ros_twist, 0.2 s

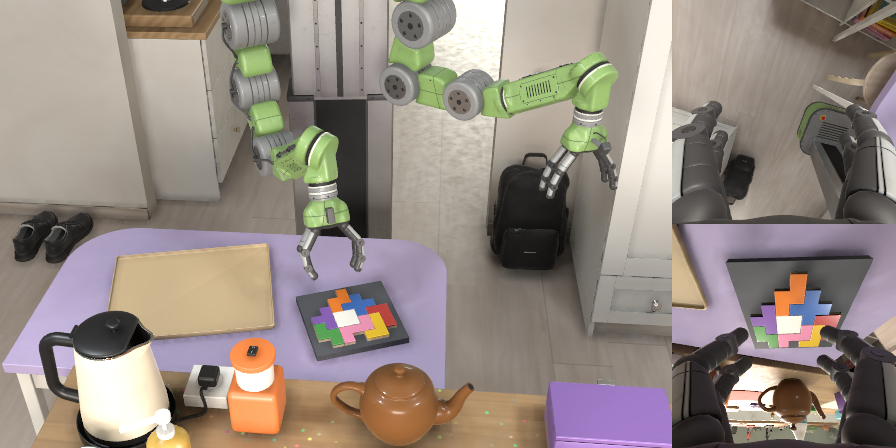R 525 -6 120, 39 12 -91, -28 96 1, 76, tips 18 -45 147, 18 46 147, -18 46 147, -18 -46 146. L 347 527 204, 8 -1 -100, 25 -97 3, 126, tips 18 74 147, 18 -74 147, -18 -74 147, -18 74 147. Base. Camera 1949 56 1219, -82 -3 -57, -2 100 -3

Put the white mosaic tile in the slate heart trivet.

right_twist: {linear: {x: -0.061, y: -0.026, z: 0.004}, angular: {x: 0.00, y: 0.00, z: 0.00}}
right_gripper: {position: 0.075}
right_thumb: {thumb_x: 0.000, thumb_y: 0.000, thumb_z: 0.000}
right_index: {index_x: 0.000, index_y: 0.000, index_z: 0.000}
right_middle: {middle_x: 0.000, middle_y: 0.000, middle_z: 0.000}
right_ring: {ring_x: 0.000, ring_y: 0.000, ring_z: 0.000}
left_twist: {linear: {x: 0.000, y: 0.000, z: 0.000}, angular: {x: 0.00, y: 0.00, z: 0.00}}
left_gripper: {position: 0.126}
left_thumb: {thumb_x: 0.000, thumb_y: 0.000, thumb_z: 0.000}
left_index: {index_x: 0.000, index_y: 0.000, index_z: 0.000}
left_middle: {middle_x: 0.000, middle_y: 0.000, middle_z: 0.000}
left_ring: {ring_x: 0.000, ring_y: 0.000, ring_z: 0.000}
cmd_vel: {linear: {x: 0.000, y: 0.000}, angular: {z: 0.00}}
